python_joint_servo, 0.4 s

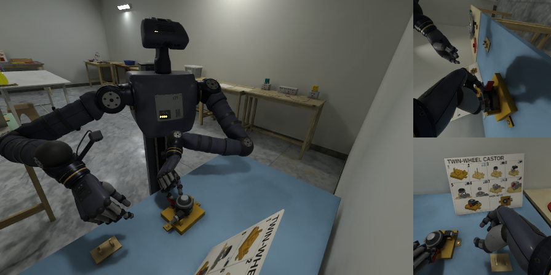R joints 7 68 -5 122 79 -53 45, 476 -252 151, 0 61 -79, 100 0 0, 16, tips 15 25 124, 15 69 126, 7 43 74, -10 40 66, -22 39 60. L joints 52 12 -93 126 -7 -89 20, 399 -87 70, 71 17 -69, -34 93 -12, 11, tips 15 -28 124, 15 -65 125, 7 -44 74, -10 -40 66, -21 -39 60. Torso joints 668. Base. Camera 882 -263 549, -77 47 -44, 50 87 5
right.servo_j([0.130, 1.194, -0.091, 2.137, 1.379, -0.921, 0.779])
right.gripper.move(0.016)
right.move_thumb(0.015, 0.025, 0.124)
right.move_index(0.015, 0.069, 0.126)
right.move_middle(0.007, 0.043, 0.074)
right.move_ring(-0.010, 0.040, 0.066)
right.move_little(-0.022, 0.039, 0.060)
left.servo_j([0.908, 0.205, -1.618, 2.192, -0.125, -1.552, 0.352])
left.gripper.move(0.011)
left.move_thumb(0.015, -0.028, 0.124)
left.move_index(0.015, -0.065, 0.125)
left.move_middle(0.007, -0.044, 0.074)
left.move_ring(-0.010, -0.040, 0.066)
left.move_little(-0.021, -0.039, 0.060)
torso.move(0.668)
base.move(0.000, 0.000, 0.000)

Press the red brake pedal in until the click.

right.servo_j([0.135, 1.191, -0.095, 2.133, 1.380, -0.923, 0.776])
right.move_thumb(0.015, 0.024, 0.124)
right.move_middle(0.007, 0.044, 0.074)
right.move_ring(-0.010, 0.040, 0.065)
right.move_little(-0.021, 0.039, 0.059)
left.servo_j([0.893, 0.216, -1.633, 2.175, -0.146, -1.526, 0.362])
left.move_middle(0.006, -0.044, 0.074)
left.move_little(-0.021, -0.039, 0.059)
